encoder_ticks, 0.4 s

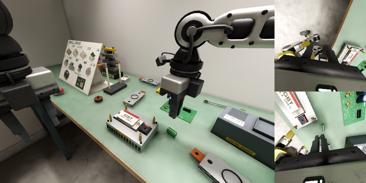R joints 122 22 -101 100 -60 87 20, 388 -44 117, 0 0 -100, 80 -60 0, 8. L joints 131 74 -91 135 -54 108 -48, 250 260 141, 0 0 -100, 91 -42 0, 42. Torso joints 229. Base. Camera 129 17 327, 85 17 -50, 19 -98 0
3438,2299,899,3181,1362,3042,2281,8,3535,2885,1014,3579,1436,3277,1499,42,229,0,0,2048

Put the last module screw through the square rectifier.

3407,2145,914,3099,1355,3006,2233,0,3535,2885,1013,3580,1435,3275,1499,42,229,0,0,2048
